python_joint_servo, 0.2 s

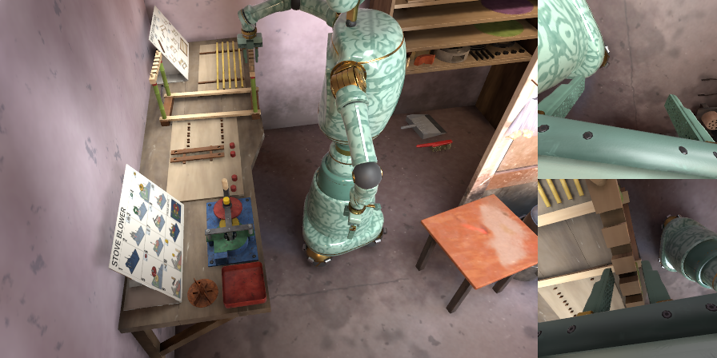R joints 95 47 -87 102 127 -114 -9, 478 -237 1061, 1 -1 -100, -98 -19 -1, 38. L joints -24 62 -67 98 -14 -36 103, -22 361 636, 6 -4 -100, 8 100 -4, 110. Torso joints 375. Base. Camera 140 1395 2020, 12 -67 -73, -99 -13 -4
right.servo_j([1.654, 0.829, -1.513, 1.779, 2.219, -1.987, -0.158])
right.gripper.move(0.038)
left.servo_j([-0.415, 1.080, -1.174, 1.703, -0.237, -0.629, 1.806])
left.gripper.move(0.110)
torso.move(0.375)
base.move(0.000, 0.000, 0.000)

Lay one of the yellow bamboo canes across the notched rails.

right.servo_j([1.682, 0.831, -1.516, 1.781, 2.251, -2.006, -0.146])
left.servo_j([-0.416, 1.079, -1.173, 1.702, -0.239, -0.628, 1.807])
